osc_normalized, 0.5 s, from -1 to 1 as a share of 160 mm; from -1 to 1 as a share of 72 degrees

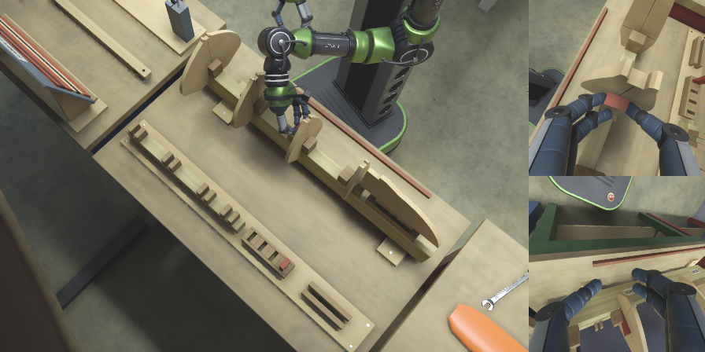R 228 -71 142, 29 50 -81, -48 81 33, 41, tips 0 -29 145, 12 29 147, -12 29 146. L 403 218 201, -18 47 -86, 85 52 10, 19, tips 0 19 145, 12 -22 147, -12 -13 144. Base. Camera 783 665 1424, -18 -29 -94, -84 54 -1

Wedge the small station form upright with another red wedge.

[0.000, 0.000, 0.000, 0.000, 0.000, 0.000, 0.35, 0.000, 0.000, 0.000, 0.000, 0.000, 0.000, 0.000, 0.000, 0.000, -0.004, 0.003, -0.106, -0.011, -0.001, -0.002, 0.94, 0.000, 0.000, 0.000, 0.000, 0.000, 0.000, 0.000, 0.000, 0.000, 0.000, 0.000, 0.000]
